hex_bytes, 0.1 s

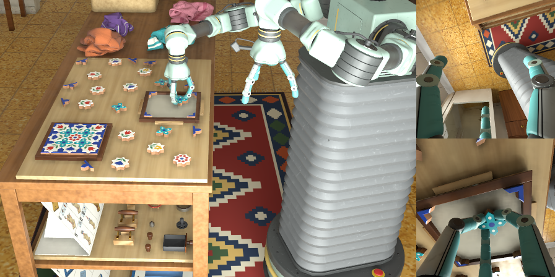R -103 983 1808, 0 100 0, 70 0 -71, 21, tips 0 -8 146, 21 13 146, -21 12 146. L 164 708 1358, 0 100 0, -26 0 97, 142, tips 0 82 147, 71 -41 147, -71 -41 147. Base. Camera 1018, 1 54 84, 100 -1 0

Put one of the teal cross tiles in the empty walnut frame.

800800800800800800D688007D880081D80F8007E580E801800800800800800800000800800800800800800800800800800800800
